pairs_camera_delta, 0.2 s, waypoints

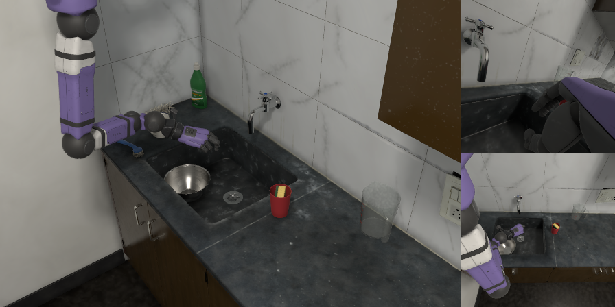R -74 -25 1844, 45 54 71, 87 -9 -49, 31, tips 16 26 120, 23 71 123, 6 72 122, -9 31 77, -18 32 69. Base. Camera 2039, -3 -81 -59

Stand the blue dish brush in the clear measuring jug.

position x=-42 y=-15 z=+28 rotation rx=+1.1 ry=-6.3 rz=-4.6 grip=+13 thumb thumb_x=-1 thumb_y=-7 thumb_z=+2 index index_x=+1 index_y=+5 index_z=+0 middle middle_x=+0 middle_y=+6 middle_z=+1 ring ring_x=+0 ring_y=+0 ring_z=+1 little little_x=+0 little_y=+1 little_z=+2
